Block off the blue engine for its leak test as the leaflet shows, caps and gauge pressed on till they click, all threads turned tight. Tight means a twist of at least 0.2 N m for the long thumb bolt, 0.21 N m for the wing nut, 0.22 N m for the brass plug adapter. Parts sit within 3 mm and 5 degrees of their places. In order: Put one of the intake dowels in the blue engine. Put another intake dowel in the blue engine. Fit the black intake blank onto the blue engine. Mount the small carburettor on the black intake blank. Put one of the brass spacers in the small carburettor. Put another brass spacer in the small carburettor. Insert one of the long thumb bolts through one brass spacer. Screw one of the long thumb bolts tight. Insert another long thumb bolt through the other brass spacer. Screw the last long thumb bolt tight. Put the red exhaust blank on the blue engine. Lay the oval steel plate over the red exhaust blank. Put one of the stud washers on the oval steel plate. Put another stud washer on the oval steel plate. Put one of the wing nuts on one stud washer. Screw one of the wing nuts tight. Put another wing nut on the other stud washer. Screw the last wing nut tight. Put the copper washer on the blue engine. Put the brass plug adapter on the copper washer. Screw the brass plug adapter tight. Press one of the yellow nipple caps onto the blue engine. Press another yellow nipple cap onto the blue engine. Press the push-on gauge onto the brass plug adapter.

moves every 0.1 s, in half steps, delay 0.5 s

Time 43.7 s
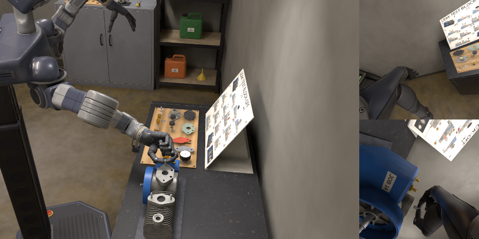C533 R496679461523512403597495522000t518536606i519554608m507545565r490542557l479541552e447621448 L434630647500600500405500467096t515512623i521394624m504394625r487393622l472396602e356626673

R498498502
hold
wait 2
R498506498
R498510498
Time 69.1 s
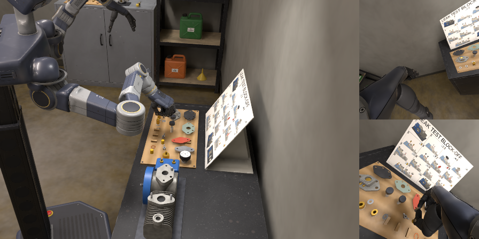C533 R491692550500600501600500492000t517536606i519554608m507545565r490542558l478541553e465645475 L434630647500600500405500467096t515512623i521394624m504394625r487393622l472396602e356626673

R510480394e418502424
R510480394e417502436
R510482394e416498444
R510484394e416500453
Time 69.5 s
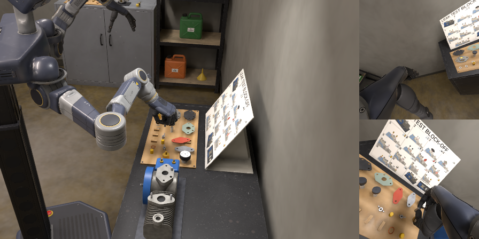C533 R493687527500600501600500492000t517535606i519554608m507544567r490541559l479541554e453643453 L434629647500600500405500467096t515512623i521394624m504394625r487393622l472396602e356626673

R510484394e418504460
R508486394e424506469
R510486394t501503499e431506476
R510488394i501496498e444506486
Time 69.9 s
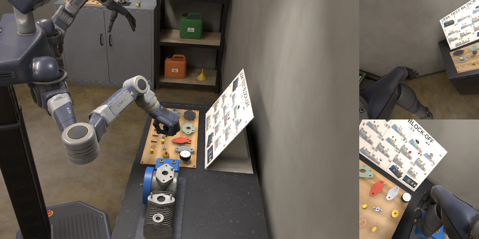C533 R496683503500600500600500492000t517535606i519554609m507544567r490541560l479540555e436643437 L434630647500600500405500467096t515512623i521394624m504394625r487393622l472396602e357626673

R510492394t501504499m500501499r500501499l500501499e451508490
R507498392t501505498r500501498e456510493
R505506411m500501498l500501498e469512497
R504512444e481510498
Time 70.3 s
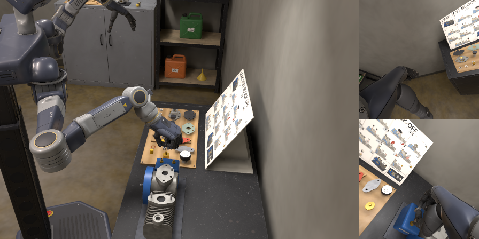C533 R498680480500600501600500492000t517535606i519554609m507544567r490541560l479540555e418643428 L434630647500600500405500467096t515512623i521394624m504394625r487393622l472396602e357626673

R502512473r500500499
hold
R498500498
hold
